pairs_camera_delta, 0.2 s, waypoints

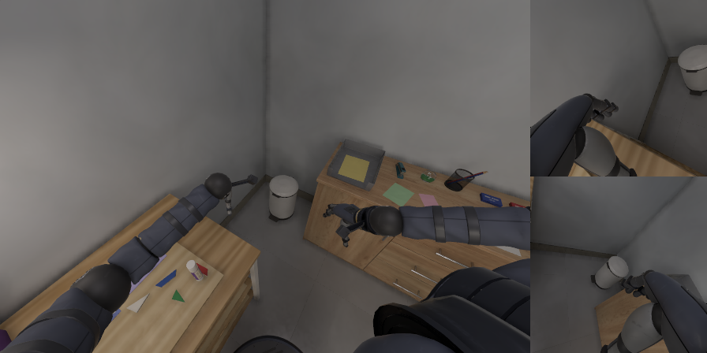R 242 177 666, 0 71 71, -32 -67 67, 96, tips 15 -12 123, 21 106 124, 4 106 125, -13 107 122, -28 104 102. L -146 91 739, 0 71 71, 32 67 -67, 96, tips 15 12 123, 21 -106 124, 4 -106 125, -13 -107 122, -28 -104 102. Base. Camera 816, 0 -71 -71

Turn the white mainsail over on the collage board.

R: position x=+0 y=+0 z=+0 rotation rx=+0.0 ry=+0.0 rz=-0.1 | L: position x=+0 y=+0 z=+1 rotation rx=+0.0 ry=+0.1 rz=+0.0 | base forward=+0 left=+0 turn_left=+6.6
